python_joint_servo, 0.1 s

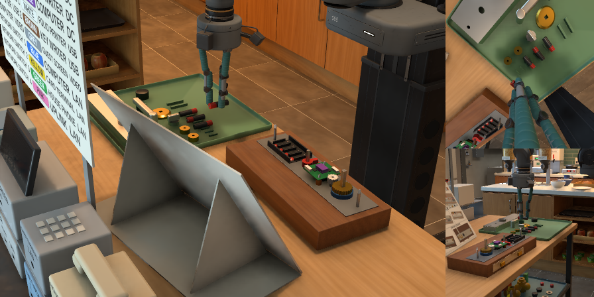R joints -17 21 33 121 -8 29 -10, 534 23 922, 2 0 -100, -1 -100 0, 22. Torso joints 813. Camera 1228 1229 1567, -44 -75 -49, -86 50 1
arm.servo_j([-0.301, 0.371, 0.579, 2.112, -0.131, 0.503, -0.183])
arm.gripper.move(0.022)
torso.move(0.813)

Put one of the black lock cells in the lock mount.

arm.servo_j([-0.380, 0.347, 0.492, 2.136, -0.157, 0.591, -0.089])
arm.gripper.move(0.011)
